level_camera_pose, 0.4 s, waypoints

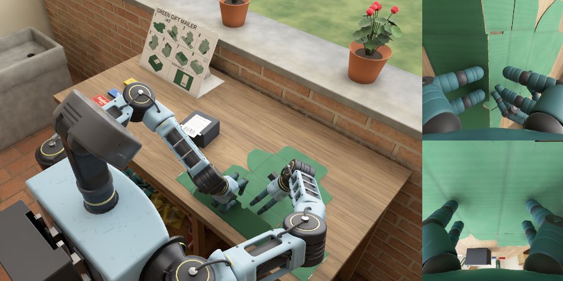R 187 1021 791, -31 90 30, -70 0 -71, 98, tips 19 -58 131, 19 56 132, -19 57 131, -19 -57 131. L 74 995 778, 38 84 38, 60 -54 59, 22, tips 19 20 109, 19 -19 107, -19 -18 107, -19 19 109. Base. Camera 1045, 0 69 72, 100 0 0
R547755448469590530430500429098t500500500i500500500m500500500r500500500 L518749445538584538560446559022t500500500i500500500m500500500r500500500 B500500500

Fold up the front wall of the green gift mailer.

R546759448469590530430500429083t500509501i500487502m500487502r500513502 L505739433539584538559445559026t500502500i500498503m500497502r500502500
